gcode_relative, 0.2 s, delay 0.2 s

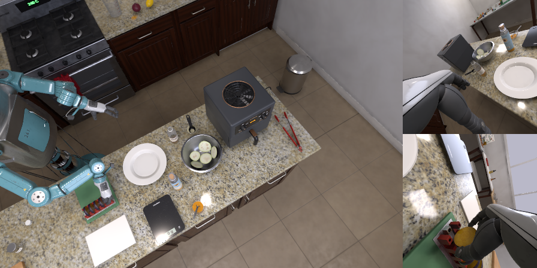R 481 -400 75, -44 -21 -88, 43 -90 0, 34, tips 15 13 125, 15 80 125, 6 43 71. L 561 -15 299, 0 0 -100, -100 0 0, 96, tips 15 12 123, 21 -106 124, 4 -106 125. Base. Camera 1086 -737 1418, -2 43 -90, 99 -12 -8

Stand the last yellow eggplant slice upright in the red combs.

T1 G91 G1 X0.9 Y0.7 Z-6.9 A0.0 B0.0 C0.0 S31.5
